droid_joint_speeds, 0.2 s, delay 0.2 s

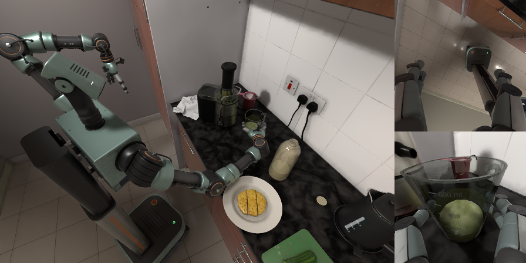R joints 35 24 60 86 -54 20, 752 -305 959, 76 60 -24, 62 -79 0, 92, tips 0 -55 146, 12 55 147, -12 54 147. L joints 19 143 129 -36 77 -67, 314 326 1197, 0 0 -100, 0 -100 0, 126, tips 0 75 145, 12 -74 147, -12 -74 147. Torso joints 676. Camera -54 -614 1770, 49 47 -73, 66 -75 -4

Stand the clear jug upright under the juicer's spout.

[-0.15, 0.03, 0.41, -0.25, 0.20, 0.38, 0.38, 0.000, 0.000, 0.000, 0.000, 0.000, 0.000, 0.000, 0.000, 0.000, 0.00, 0.00, 0.00, 0.00, 0.00, 0.00, 0.00, 0.000, 0.000, 0.000, 0.000, 0.000, 0.000, 0.000, 0.000, 0.000, 0.000]
